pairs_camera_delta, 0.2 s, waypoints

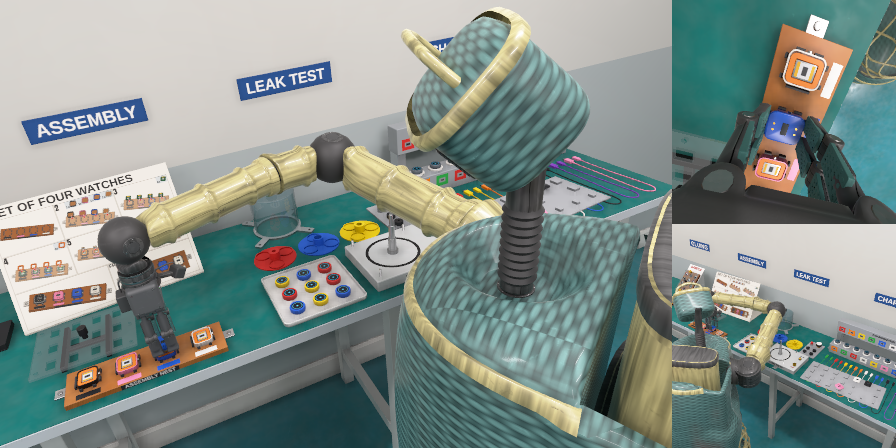R -352 229 964, 12 87 48, 41 40 -82, 45. Base. Camera 1459, -11 -87 -49

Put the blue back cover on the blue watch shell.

position x=-1 y=+4 z=+0 rotation rx=-0.1 ry=+0.4 rz=+0.7 grip=-4 | base forward=+0 left=+0 turn_left=+0.0
